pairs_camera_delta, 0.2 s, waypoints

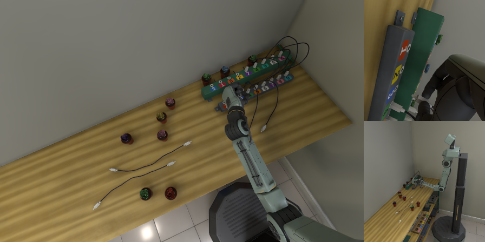R 288 -148 839, 73 -50 47, -67 -64 36, 0, tips 22 42 129, 25 66 132, 8 54 76, -13 51 68. Base. Camera 840, -11 -37 -92

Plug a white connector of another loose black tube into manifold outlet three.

position x=+4 y=-3 z=+16 rotation rx=+0.2 ry=-0.4 rz=-0.3 thumb thumb_x=+4 thumb_y=+24 thumb_z=-14 index index_x=+6 index_y=-24 index_z=-19 middle middle_x=+0 middle_y=+0 middle_z=+0 ring ring_x=+0 ring_y=+0 ring_z=+1 | base forward=+0 left=+0 turn_left=+0.0
